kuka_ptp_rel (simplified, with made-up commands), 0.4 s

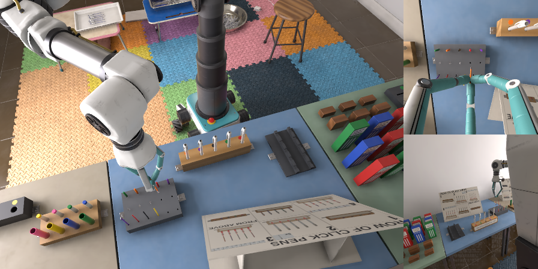R joints 59 67 -66 102 77 -88 -19, 536 -440 954, 0 0 -100, 62 79 0, 0, tips 0 -7 200, 5 3 200, -5 3 199. Torso joints 447. Camera 827 -406 1556, -50 20 -84, 43 90 -4

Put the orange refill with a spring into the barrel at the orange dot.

PTP_REL {A1 2.03, A2 1.58, A3 2.79, A4 13.28, A5 3.71, A6 -5.93, A7 11.39}
GRIP(0.0)
SET_middle({middle_x -0.8, middle_y -1.2, middle_z 0.2})
